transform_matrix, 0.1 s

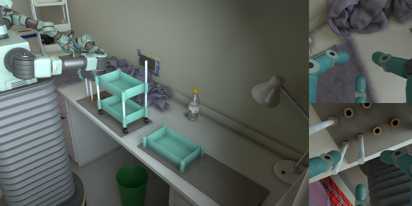R 478 56 972, 0 0 -100, -81 -58 0, 65, tips 0 -41 146, 35 20 146, -35 21 146. L 529 335 1074, 67 0 -75, 0 -100 0, 40, tips 0 28 147, 24 -14 146, -25 -14 146. Base. Camera -237 -1381 1699, 58 64 -51, 75 -66 2
right matrix: 0.585 -0.811 -0.004 0.478 -0.811 -0.585 0.002 0.056 -0.004 0.002 -1.000 0.972; gripper: 0.065; thumb: 0.000 -0.041 0.146; index: 0.035 0.020 0.146; middle: -0.035 0.021 0.146
left matrix: 0.746 -0.001 0.666 0.529 0.000 -1.000 -0.001 0.335 0.666 0.000 -0.746 1.074; gripper: 0.040; thumb: 0.000 0.028 0.147; index: 0.024 -0.014 0.146; middle: -0.025 -0.014 0.146
base: 0.000 0.000 0.000

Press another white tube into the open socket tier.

right matrix: 0.585 -0.811 -0.004 0.478 -0.811 -0.585 0.002 0.055 -0.004 0.002 -1.000 0.971; gripper: 0.066; thumb: 0.000 -0.040 0.146; index: 0.035 0.020 0.147; middle: -0.035 0.020 0.146
left matrix: 0.746 -0.001 0.666 0.529 0.000 -1.000 -0.001 0.335 0.666 0.001 -0.746 1.074; gripper: 0.041; index: 0.025 -0.015 0.146; middle: -0.025 -0.015 0.146
